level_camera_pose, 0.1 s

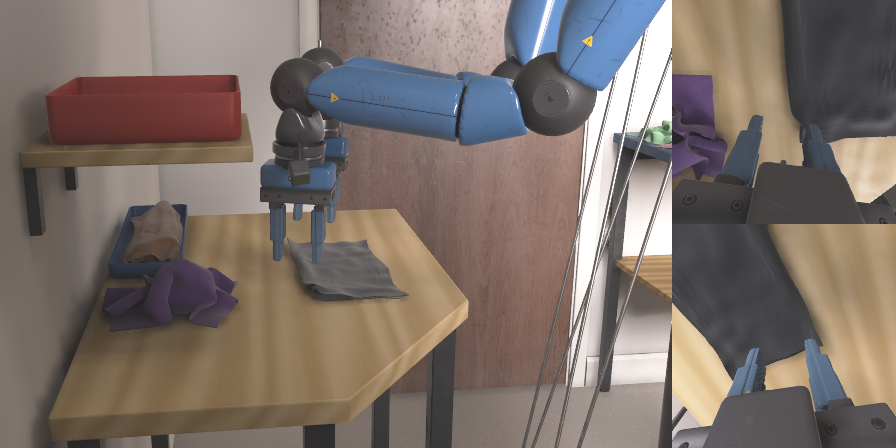R -35 341 1306, -5 99 -10, -99 -4 13, 43. L -53 342 1103, -2 100 3, 99 3 -13, 43. Base. Camera 402, 0 27 96, 100 0 0
R491585577495599490401496513043 L487585526498600503599503487043 B500500500

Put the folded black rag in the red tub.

R496585575494599489404497526048 L487585529499600503596502473048
